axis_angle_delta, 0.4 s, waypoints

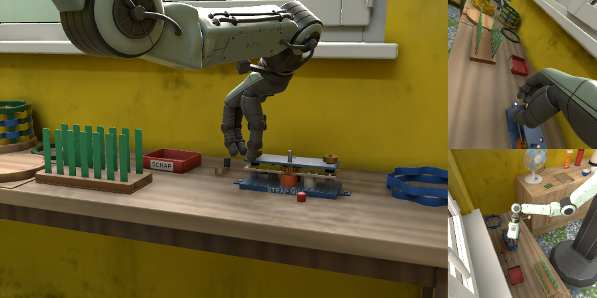R 591 -297 80, 1 -1 -100, 81 58 0, 31, tips 22 32 149, 31 82 150, 8 82 150, -13 48 80. Camera -351 -339 304, 97 9 -23, 9 -100 0

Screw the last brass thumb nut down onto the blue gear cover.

position: 2.4 -4.4 -0.1; rotation: 0.10 0.06 0.99 3.1; gripper: 2.2; thumb: -0.1 0.0 0.0; index: 0.0 0.0 0.0; middle: -0.1 -0.2 -0.1; ring: 0.0 0.0 -0.1
